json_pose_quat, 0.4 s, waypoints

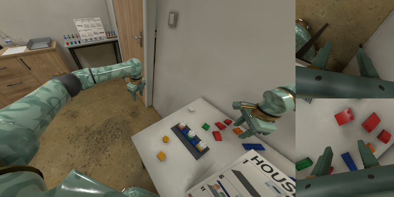R 515 -306 875, 0 0 -100, 99 10 0, 52. L 588 235 853, 1 0 -100, 94 -34 1, 52. Base. Camera 173 26 1302, 66 23 -71, 32 -95 0
{"right": {"position": [0.515, -0.306, 0.875], "rotation": [0.001, 0.670, 0.742, 0.002], "gripper": 0.052}, "left": {"position": [0.588, 0.235, 0.853], "rotation": [0.005, 0.819, 0.573, 0.003], "gripper": 0.052}, "base": [0.000, 0.000, 0.000]}

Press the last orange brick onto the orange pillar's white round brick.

{"right": {"position": [0.578, -0.364, 0.845], "rotation": [0.004, 0.533, 0.846, -0.003]}, "left": {"position": [0.588, 0.236, 0.853]}}
